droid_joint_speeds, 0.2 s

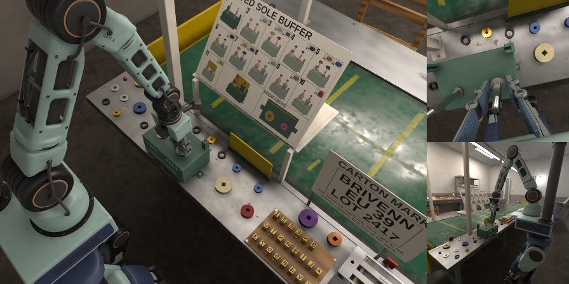R joints 1 25 2 135 0 11 -1, 403 10 125, 14 1 -99, 5 -100 -1, 34. Torso joints 398. Base. Camera 36 -508 1060, 40 41 -82, 72 -70 0

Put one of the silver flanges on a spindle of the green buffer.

[-0.09, 0.12, -0.08, -0.01, -0.03, -0.11, 0.04, 0.82, 0.000, 0.000, 0.000, 0.00]
